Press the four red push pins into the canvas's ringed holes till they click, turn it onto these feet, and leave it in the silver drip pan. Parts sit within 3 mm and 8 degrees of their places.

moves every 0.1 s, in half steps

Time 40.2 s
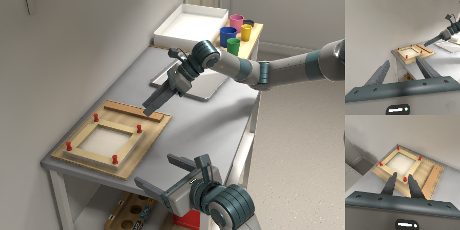C536 R479695531428568485491512599040e584695584 L487678441439533572573488567093e570723362

R571394474469522492500 L427548597486480490500
R573396471469522492500 L426548595485480488492
R573396471469522492500 L426548595486482490500
R570396470469520492500e466438517 L428548594486482490492
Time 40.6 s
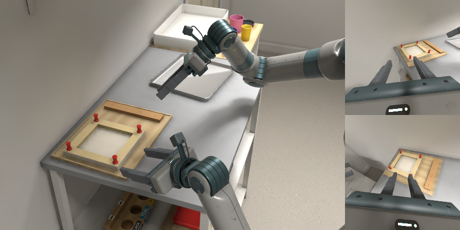C536 R491677527429568482504529595040e579690584 L474686458434542562565489575077e561722380

R568396471469520492500e475406541 L428550594486482490500
R567400473471520491500e487384558 L428548594486480490492
R558416477476516492500e495394551 L429546598486480490500e443450572
R544438482481512494500e501416538 L431546598484480491492e412416522
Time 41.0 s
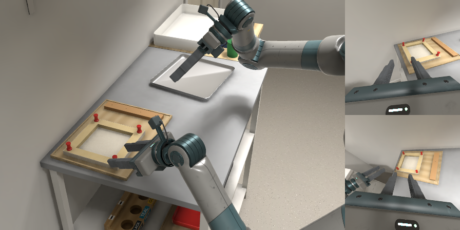C536 R502661523430568479517544588040e576673592 L461695475431551552556492583061e555717397

R525464487488506496500e504450524 L429548592484480491500e392388495
R512482491e504478511 L425550587486480490492e395378509
L427550584488482490500e415384546
L430544583488482490497e436394577
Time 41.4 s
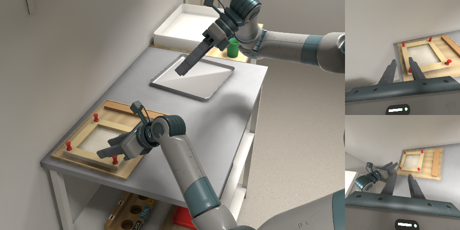C536 R505656522430568478520548585040e576667595 L448704491429559538545497589045e538698399

L445534571488486491500e458414583
L460524553492490495500e476436575
L478514527e489466547
L491506510499498498500e496484525
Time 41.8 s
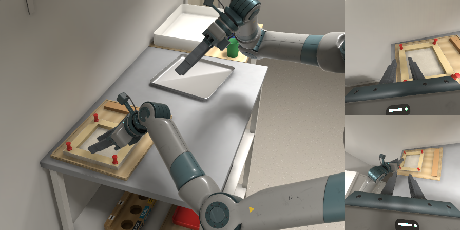C536 R505656522430568477520549585040e576666595 L440709501429564530539500592042e532686411

R502498495
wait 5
L503496497
hold
hold
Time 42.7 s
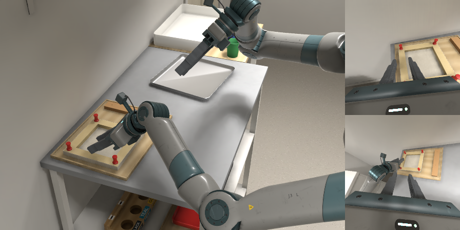C536 R505656522431568477520549585040e576667595 L440709501429564530539500592042e532686411

hold
L492512501500498500500e494488507
L482528504e490478508
L475544507e489474510
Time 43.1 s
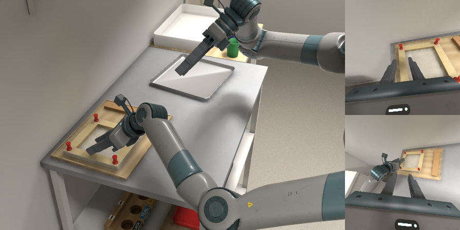C536 R505656522431568477520549585040e576667595 L438712502429564529538500592042e531684412

L475550507e490474512
L482548504e491478510
L492540501e492482503
L499524498e494488502
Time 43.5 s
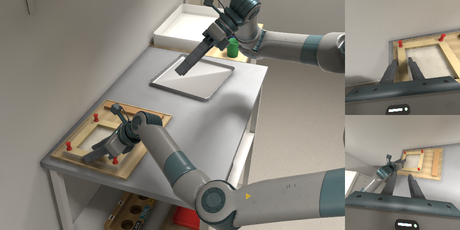C536 R505656522431568477520549585040e576667595 L434721503429564529538500593042e530681413

L503510497500500500460
L503502497500500500460
L503498497500500500467
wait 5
L501494497
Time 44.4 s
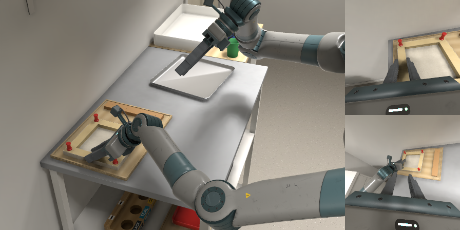C536 R505656522431568477520549585040e576667595 L435722503429564529538500593028e529680412

R501498496497502499500 L501476497e489478500
R497496492493504498503 L503452497502500499500e479460490
R494496489489508498500 L509424495507506495500e473450472
R491496486484512497500 L520410491515512488500
